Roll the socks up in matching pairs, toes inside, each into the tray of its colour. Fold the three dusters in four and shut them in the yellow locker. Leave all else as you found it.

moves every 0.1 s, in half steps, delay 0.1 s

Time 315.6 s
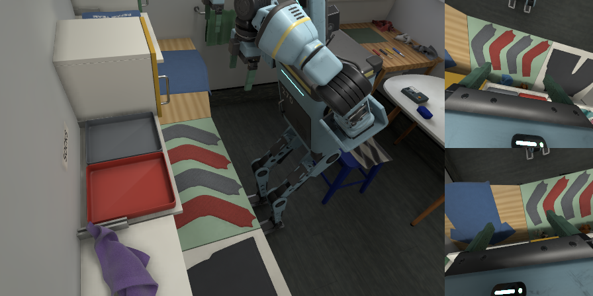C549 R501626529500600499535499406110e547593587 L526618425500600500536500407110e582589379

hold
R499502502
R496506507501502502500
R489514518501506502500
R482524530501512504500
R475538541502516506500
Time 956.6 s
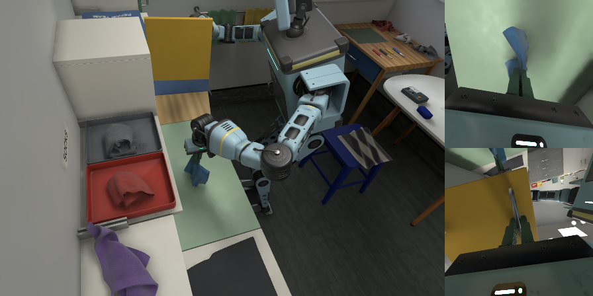C549 R491656516525518405597500525010e525679621 L495726423491600497407490465003e560661378

L526514511498500509500
L526518509497500509500
L523518508495500512500
L523520508497500511500
L523520508497500511500
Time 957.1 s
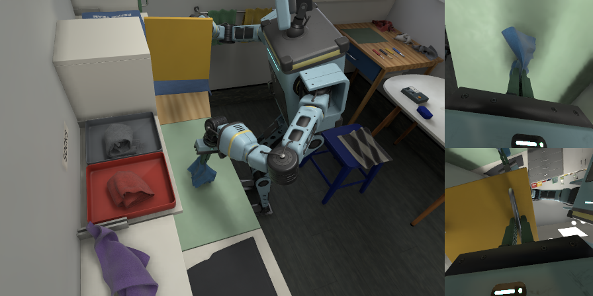C549 R491656516525518405597500525010e525678621 L503731426480598493409479466003e565662376

L521520508495500512500
L519520509495500512500
L519520507496500514500
L518520505494500514500
L516520506494500514500
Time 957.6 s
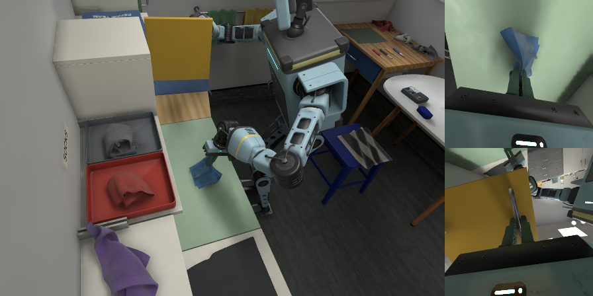C549 R491656516525518405597500525010e525678621 L508736428470595489411468467003e569665374

L516520506496500514500
L514518506496500514500
L509512503
L502504501499500502500
hold
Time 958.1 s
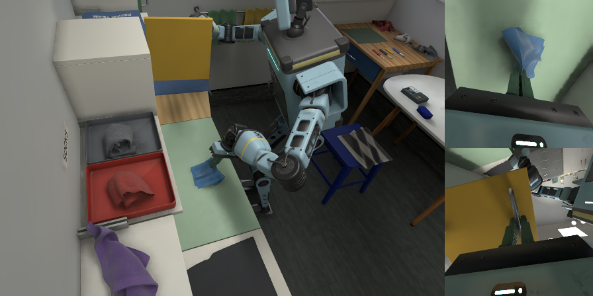C549 R491656516525518405597500525010e525679621 L512741430459590485416456468003e571669374

hold
L507512502497500509500
L514522504491500519500
L516522504490500524500
L512516505492500523500
L509514503494498521500
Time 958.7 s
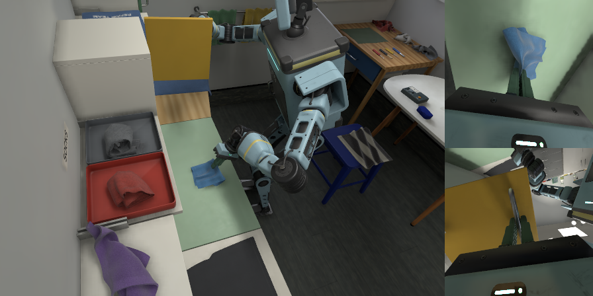C549 R491656516525518405597500525010e525679621 L515744431449584481421445471003e573674375

L509514503494498516500e500518506
L507512504496500514500
L505510503495500512500
L504508501495500512500
L504506499495500512500
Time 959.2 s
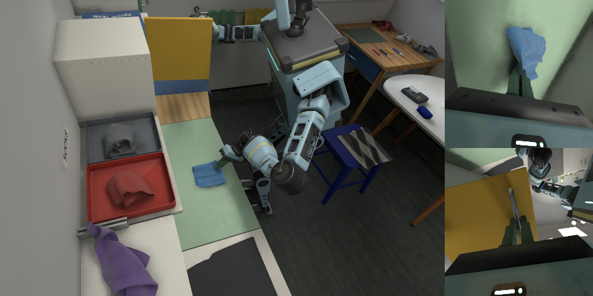C549 R491656516525518405597500525010e525679621 L517747432437574476431432474003e574679377

L502504499
L500502500499500502500
hold
hold
L498502501500500500510
